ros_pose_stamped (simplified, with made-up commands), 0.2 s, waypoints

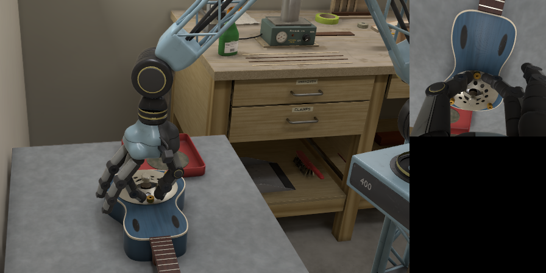R 612 -245 86, 1 0 -100, 100 -9 1, 17, tips 0 -22 175, 30 100 173, 0 18 177, -30 100 173. Camera 1017 730 780, -42 -78 -46, -89 45 7
pose: {position: {x: 0.6116, y: -0.2448, z: 0.0861}, orientation: {x: 0.738, y: 0.674, z: 0.005, w: 0.002}}
gripper: {position: 0.0168}
thumb: {thumb_x: 0.0000, thumb_y: -0.0220, thumb_z: 0.1754}
index: {index_x: 0.0303, index_y: 0.1005, index_z: 0.1734}
middle: {middle_x: 0.0000, middle_y: 0.0181, middle_z: 0.1773}
ring: {ring_x: -0.0303, ring_y: 0.0998, ring_z: 0.1734}

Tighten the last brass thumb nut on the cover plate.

pose: {position: {x: 0.6117, y: -0.2448, z: 0.0860}, orientation: {x: 0.571, y: 0.821, z: 0.005, w: 0.000}}
gripper: {position: 0.0184}
thumb: {thumb_x: 0.0000, thumb_y: -0.0221, thumb_z: 0.1753}
index: {index_x: 0.0303, index_y: 0.1175, index_z: 0.1624}
middle: {middle_x: 0.0000, middle_y: 0.0198, middle_z: 0.1773}
ring: {ring_x: -0.0303, ring_y: 0.1178, ring_z: 0.1624}
